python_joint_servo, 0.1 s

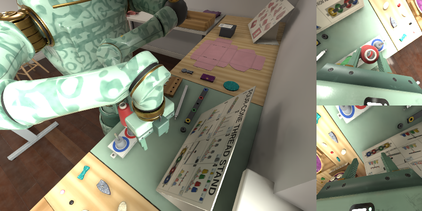R joints 98 41 -91 90 125 -108 -81, 530 -221 242, 0 1 -100, 26 97 1, 68. L joints 95 -8 -103 107 82 -84 103, 337 -162 186, 32 -32 -89, -71 -71 0, 47. Torso joints 331. Base. Camera 668 -369 604, -41 52 -75, 83 56 -6
right.servo_j([1.711, 0.711, -1.594, 1.578, 2.185, -1.882, -1.413])
right.gripper.move(0.068)
left.servo_j([1.661, -0.142, -1.802, 1.874, 1.423, -1.473, 1.798])
left.gripper.move(0.047)
torso.move(0.331)
base.move(0.000, 0.000, 0.000)

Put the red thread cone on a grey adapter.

left.servo_j([1.585, -0.147, -1.861, 1.838, 1.325, -1.437, 1.790])
left.gripper.move(0.038)
